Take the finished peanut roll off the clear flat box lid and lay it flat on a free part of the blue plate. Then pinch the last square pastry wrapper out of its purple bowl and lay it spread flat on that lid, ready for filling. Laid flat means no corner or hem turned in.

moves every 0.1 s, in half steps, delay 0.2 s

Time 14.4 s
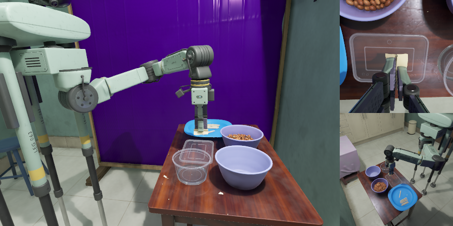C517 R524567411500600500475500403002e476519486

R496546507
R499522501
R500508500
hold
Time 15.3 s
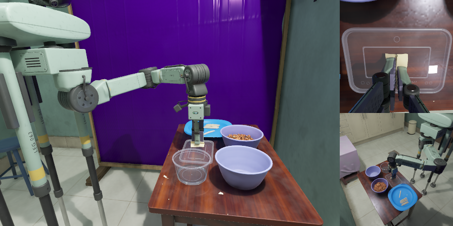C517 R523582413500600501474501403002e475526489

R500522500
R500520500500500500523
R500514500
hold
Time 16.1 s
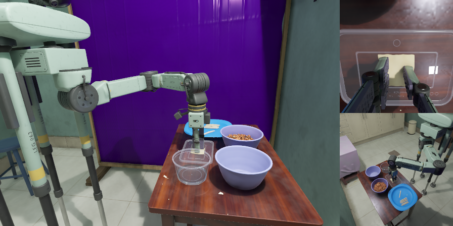C517 R523586413500600500474500403024e475529489

hold
R500490500
R500470500500500500540e500478497
R500444500500500500540e499466499
R499426501500500500540e499464499
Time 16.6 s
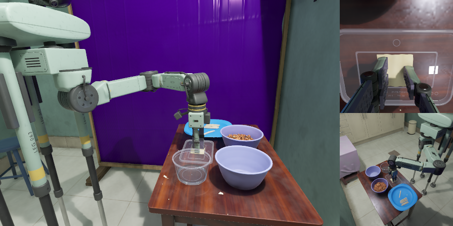C517 R523583413500600500474501403025e475527489

R500414500500500500540e500456494
R500410500e500454492
R501416499e500460492
R501424499e494446492
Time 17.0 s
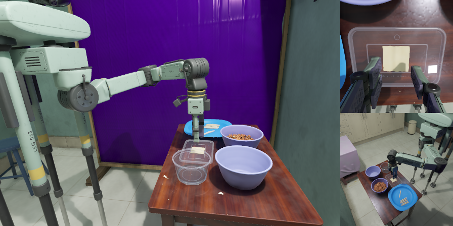C517 R523569413501600501474501403051e474519488

R500442500e488436492
R500460500e489450495
R500482500e494480497
Re500496497
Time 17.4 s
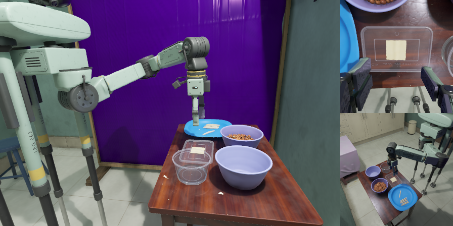C517 R523554413500600501474501403070e473508486

hold
hold
hold
hold
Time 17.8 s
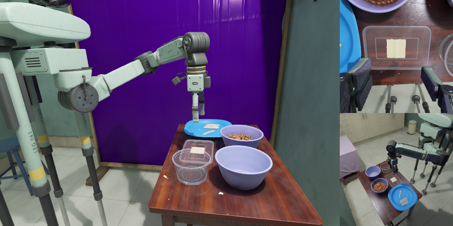C517 R523553413500600501474501403070e473507486

hold
hold
hold
hold
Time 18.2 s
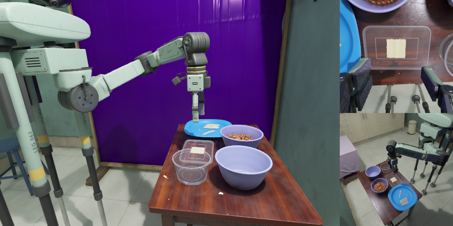C517 R523553413500600501474501403070e473507486

hold
hold
hold
hold
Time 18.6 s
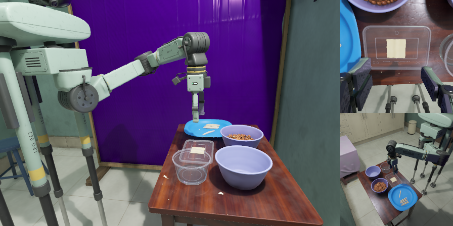C517 R523553413500600501474501403070e473507486

done
